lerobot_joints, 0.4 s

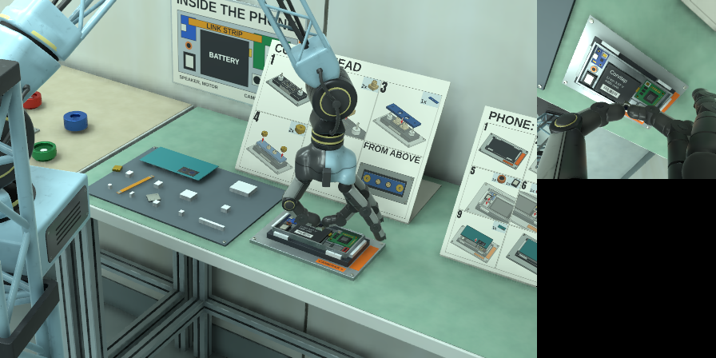R joints 29 47 -19 109 30 29 9, 518 -430 58, 1 0 -100, 21 -98 0, 3, tips 0 -15 158, 30 111 167, 0 11 160, -30 111 168. Torso joints 573. Camera -920 -647 975, 85 19 -49, 24 -97 3
{"j1.pos": 28.6, "j2.pos": 47.0, "j3.pos": -19.0, "j4.pos": 108.7, "j5.pos": 30.5, "j6.pos": 29.1, "j7.pos": 9.2, "grip.pos": 2, "thumb_x.pos": 0.0, "thumb_y.pos": -14.6, "thumb_z.pos": 157.9, "index_x.pos": 30.3, "index_y.pos": 110.8, "index_z.pos": 167.4, "middle_x.pos": 0.0, "middle_y.pos": 11.5, "middle_z.pos": 160.0, "ring_x.pos": -30.3, "ring_y.pos": 110.7, "ring_z.pos": 167.6, "t1.pos": 573.3}

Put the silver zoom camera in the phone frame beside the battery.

{"j1.pos": 30.6, "j2.pos": 48.1, "j3.pos": -18.5, "j4.pos": 107.8, "j5.pos": 30.5, "j6.pos": 28.6, "j7.pos": 7.7, "grip.pos": 0, "thumb_x.pos": 0.0, "thumb_y.pos": -13.2, "thumb_z.pos": 157.0, "index_x.pos": 30.3, "index_y.pos": 110.4, "index_z.pos": 167.6, "middle_x.pos": 0.0, "middle_y.pos": 8.9, "middle_z.pos": 158.4, "ring_x.pos": -30.3, "ring_y.pos": 110.3, "ring_z.pos": 167.8, "t1.pos": 573.4}
